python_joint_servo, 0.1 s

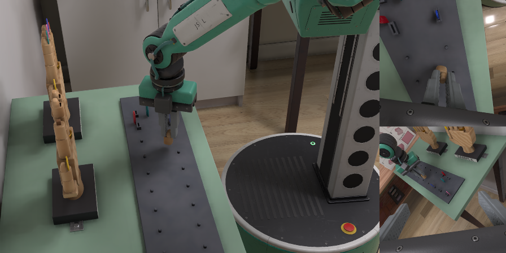R joints 89 44 -74 134 -104 50 -125, 457 8 261, 31 77 -55, 75 -56 -36, 110. L joints -35 132 9 119 109 -47 109, 475 393 50, 0 0 -100, -94 34 0, 11. Torso joints 549. Base. Camera 515 1314 787, -7 -78 -62, -100 9 0
right.servo_j([1.557, 0.773, -1.293, 2.332, -1.821, 0.866, -2.189])
right.gripper.move(0.110)
left.servo_j([-0.619, 2.297, 0.159, 2.074, 1.901, -0.824, 1.897])
left.gripper.move(0.011)
torso.move(0.549)
base.move(0.000, 0.000, 0.000)

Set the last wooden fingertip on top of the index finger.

left.servo_j([-0.527, 2.258, 0.189, 2.053, 1.957, -0.950, 1.682])
left.gripper.move(0.000)
